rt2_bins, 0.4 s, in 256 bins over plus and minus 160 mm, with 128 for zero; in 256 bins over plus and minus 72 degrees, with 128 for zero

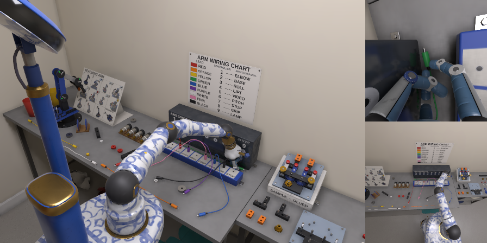R 745 -102 822, 29 -23 -93, -75 54 -37, 23, tips 0 28 102, 12 9 147, -14 7 147. Base. Camera -381 -597 1841, 67 52 -53, 62 -79 1

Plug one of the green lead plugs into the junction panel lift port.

0 130 102 128 128 128 122 195 128 128 128 130 127 127 128 128 128 128 128 128
